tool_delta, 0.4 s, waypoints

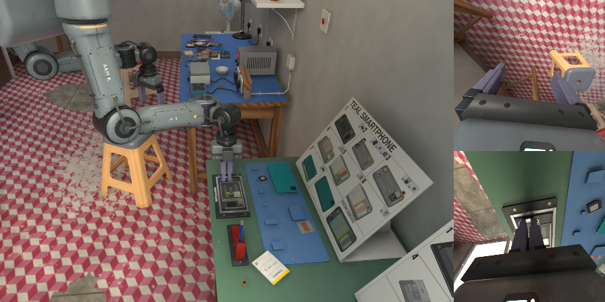R 18 692 833, 2 99 -16, 99 0 11, 8. L -298 641 1249, 0 100 0, -83 0 55, 94. Base. Camera 721, 2 58 82, 100 -3 0

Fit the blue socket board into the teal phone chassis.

R500498505500499500507 L500501500 B500500500
